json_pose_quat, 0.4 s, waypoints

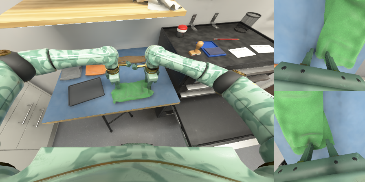R 503 -67 841, 3 6 -100, 98 18 3, 42. L 498 117 834, -2 -3 -100, -99 -17 3, 39. Base. Head 0 58. Camera 158 0 1301, 53 0 -85, 0 -100 0
{"right": {"position": [0.503, -0.067, 0.841], "rotation": [0.008, -0.641, -0.767, -0.030], "gripper": 0.042}, "left": {"position": [0.498, 0.117, 0.834], "rotation": [0.021, 0.764, -0.645, 0.002], "gripper": 0.039}, "base": [0.000, 0.000, 0.000], "head": [-0.001, 1.013]}

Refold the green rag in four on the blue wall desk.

{"left": {"position": [0.494, 0.117, 0.832], "rotation": [0.024, 0.764, -0.645, 0.005], "gripper": 0.028}}
